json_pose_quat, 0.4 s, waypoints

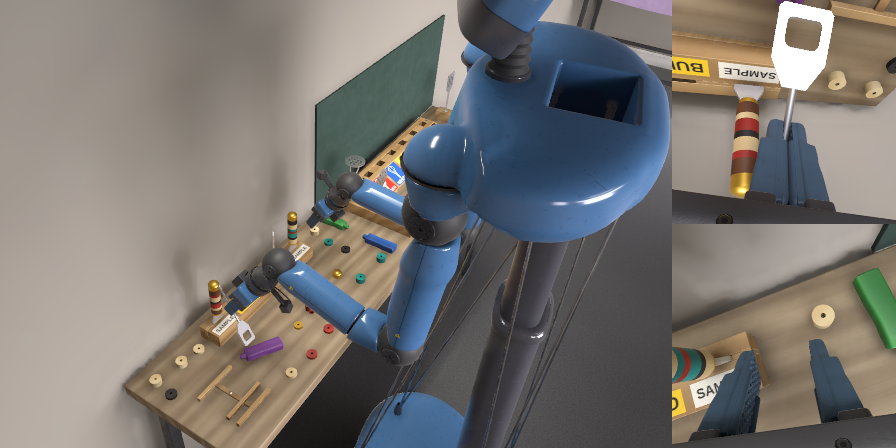R 506 -274 119, 50 -18 -85, -37 -93 -2, 42. L 540 175 162, 56 6 -82, 12 98 16, 5. Base. Camera -54 1046 1296, 27 -72 -64, -93 -38 3
{"right": {"position": [0.506, -0.274, 0.119], "rotation": [0.043, 0.943, -0.182, 0.274], "gripper": 0.042}, "left": {"position": [0.540, 0.175, 0.162], "rotation": [0.291, 0.083, 0.951, 0.059], "gripper": 0.005}, "base": [0.000, 0.000, 0.000]}

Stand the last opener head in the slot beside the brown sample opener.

{"right": {"position": [0.547, -0.343, 0.076], "rotation": [0.070, 0.931, -0.256, 0.249]}, "left": {"position": [0.606, 0.051, 0.162], "rotation": [0.497, 0.078, 0.863, -0.044], "gripper": 0.000}}
